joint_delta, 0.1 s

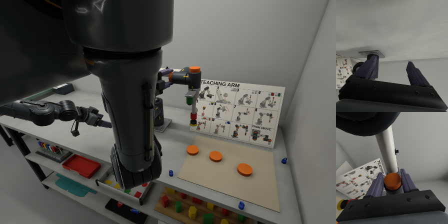R joints 2 -5 -53 95 67 -3 78, 519 -29 342, 97 -23 0, 0 3 100, 47. L joints -28 47 -35 117 27 -32 22, 347 269 123, 74 -5 -67, 20 97 16, 84. Torso joints 612. Base. Camera -113 -387 585, 74 44 -51, 49 -87 -5

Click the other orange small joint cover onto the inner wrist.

R500500500500500500500513 L500500500500500501500500 B500500500
